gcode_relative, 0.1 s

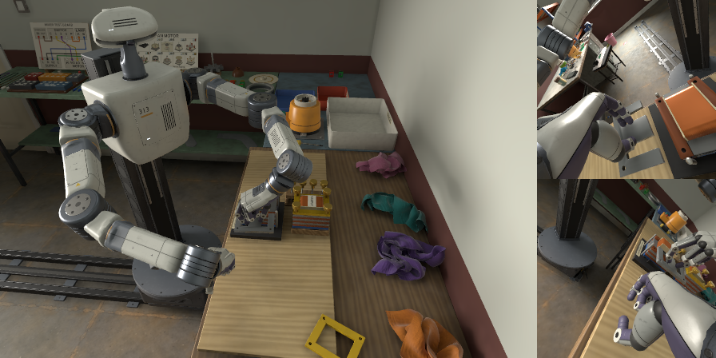R 615 -231 77, 0 0 -100, -55 84 0, 16, tips 17 25 106, 17 69 108, 6 43 74, -10 40 66, -21 39 60. L 583 -33 130, -2 -1 -100, 74 68 -2, 22, tips 13 -30 123, 23 -65 124, 6 -69 125, -10 -43 56, -22 -41 51. Base. Camera 1062 -536 807, -51 61 -61, 77 63 -2

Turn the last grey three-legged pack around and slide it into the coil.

T1 G91 G1 X0.0 Y0.0 Z0.0 A0.0 B0.0 C0.0 S15.8
T2 G91 G1 X-3.4 Y3.8 Z-4.4 A0.2 B0.0 C-0.5 S7.2
